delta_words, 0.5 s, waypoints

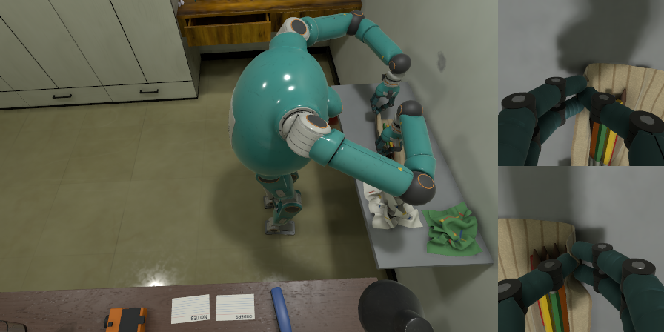R 495 949 643, -2 100 0, -99 -1 12, 0, tips 0 -12 144, 12 0 146, -12 0 145. L 522 936 858, 0 100 -2, 99 0 -11, 0, tips 0 6 145, 12 -3 146, -12 -4 147. Base. Camera 1840, -4 85 53, 100 5 0

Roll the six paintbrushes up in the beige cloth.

R left 22 down 10 away 2 tipaway 0 open 1t500513494i500489494m500491495 L left 19 down 16 away 1 ccw 1t500483491i500511494m500515493 B500500500
